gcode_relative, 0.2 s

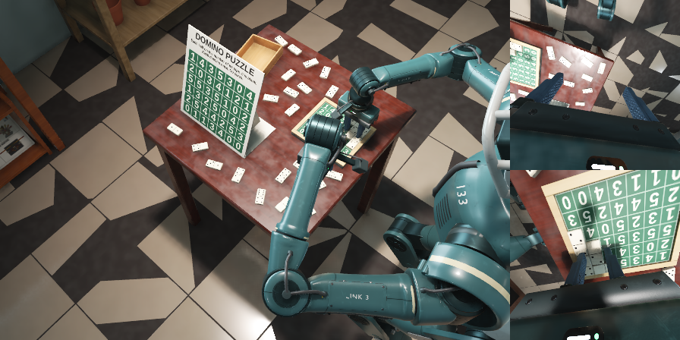R 438 -193 755, -2 2 -100, 99 -13 -2, 34. L 395 131 960, 0 0 -100, 0 100 0, 110. Base. Camera 201 595 1879, 31 -40 -86, -83 -56 -4

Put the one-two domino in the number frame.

T1 G91 G1 X2.5 Y0.4 Z10.1 A-0.3 B-1.0 C0.0 S33.8
